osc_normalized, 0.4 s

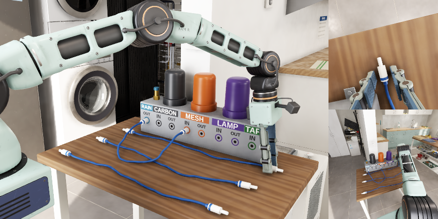R 651 -327 783, 0 -16 -99, -100 -2 0, 32. Base. Camera -241 -600 1209, 78 56 -29, 58 -81 0

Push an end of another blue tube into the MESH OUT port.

[-0.002, 0.000, -0.003, 0.000, 0.000, 0.000, 0.66, 0.000, 0.000, 0.000]
